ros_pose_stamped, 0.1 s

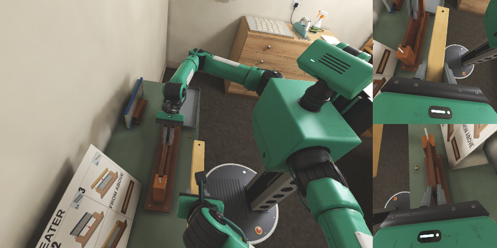R 554 36 158, 6 67 -74, 99 -10 0, 12. L 457 272 227, -7 -68 -73, -99 10 0, 40. Base. Camera 562 495 786, -11 -66 -74, -99 2 12
right_pose: {position: {x: 0.5536, y: 0.0356, z: 0.1575}, orientation: {x: -0.692, y: -0.625, z: -0.267, w: 0.244}}
right_gripper: {position: 0.0117}
left_pose: {position: {x: 0.4567, y: 0.2720, z: 0.2273}, orientation: {x: 0.623, y: -0.691, z: 0.245, w: 0.272}}
left_gripper: {position: 0.0398}
base: {forward: 0.0000, left: 0.0000, turn_left: 0.000}

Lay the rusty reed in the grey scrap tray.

right_pose: {position: {x: 0.5531, y: 0.0356, z: 0.1776}, orientation: {x: -0.692, y: -0.625, z: -0.267, w: 0.244}}
right_gripper: {position: 0.0000}
left_pose: {position: {x: 0.4565, y: 0.2720, z: 0.2280}, orientation: {x: 0.623, y: -0.691, z: 0.245, w: 0.272}}
left_gripper: {position: 0.0298}
base: {forward: 0.0001, left: -0.0001, turn_left: 0.000}
